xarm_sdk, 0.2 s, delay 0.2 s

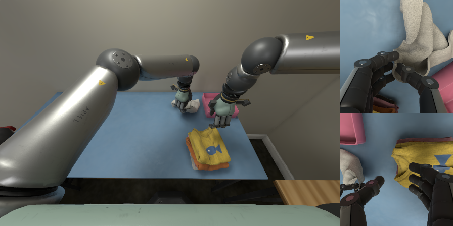R 461 -206 189, 14 1 -99, -99 -10 -14, 45, tips 0 -32 145, 23 31 146, 0 31 146, -23 30 146. L 633 -85 87, 6 -6 -100, 66 -74 8, 1, tips 0 6 143, 23 -4 144, 0 -12 147, -23 -6 144. Base. Head 0 49. Camera 134 -2 602, 66 0 -75, 0 -100 0
right.set_servo_cartesian([461.2, -206.1, 188.7, -172.0, 0.0, -84.4])
right.set_gripper_position(301)
right.move_thumb(0.0, -31.6, 145.2)
right.move_index(23.0, 30.7, 146.3)
right.move_middle(0.0, 30.7, 146.4)
right.move_ring(-23.0, 30.3, 146.5)
left.set_servo_cartesian([633.1, -85.4, 87.1, 175.2, -0.4, 41.7])
left.set_gripper_position(4)
left.move_thumb(0.0, 6.1, 142.6)
left.move_index(23.0, -4.2, 143.6)
left.move_middle(0.0, -12.2, 146.8)
left.move_ring(-23.0, -6.4, 143.7)
base.move(0.0, 0.0, 0.0)
head.move(0.1, 48.7)

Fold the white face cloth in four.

right.set_servo_cartesian([461.4, -206.4, 188.7, -171.9, 0.0, -84.4])
right.move_thumb(0.0, -31.2, 145.1)
right.move_index(23.0, 30.3, 146.3)
right.move_middle(0.0, 30.3, 146.4)
right.move_ring(-23.0, 30.0, 146.4)
left.set_servo_cartesian([631.4, -79.8, 128.9, 171.2, -0.5, 43.8])
left.set_gripper_position(0)
left.move_thumb(0.0, -2.6, 138.3)
left.move_index(23.0, -3.2, 143.6)
left.move_middle(0.0, -1.7, 143.7)
left.move_ring(-23.0, -4.4, 143.7)
base.move(-0.2, 0.0, 0.0)
head.move(0.3, 48.7)
